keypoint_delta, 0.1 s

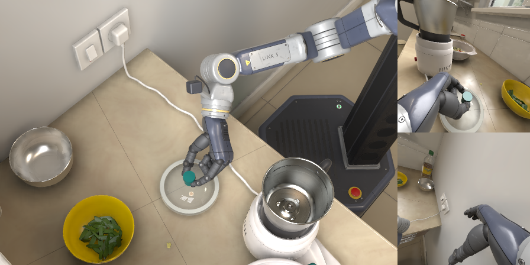R 41 648 833, 0 100 0, -100 0 -3, 96, tips 15 -12 123, 21 106 124, 4 106 125, -13 107 122, -28 104 102. L 8 1019 457, -59 64 -49, -64 0 77, 5, tips 14 -33 123, 17 -61 124, 6 -44 66, -10 -40 59, -21 -40 54. Camera 1072, 2 87 49, 100 -2 0

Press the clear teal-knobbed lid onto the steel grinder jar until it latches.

R500500500500500500500500500 L500500500503500496497500504t504471487i504528487m500500497r500499498l500499498
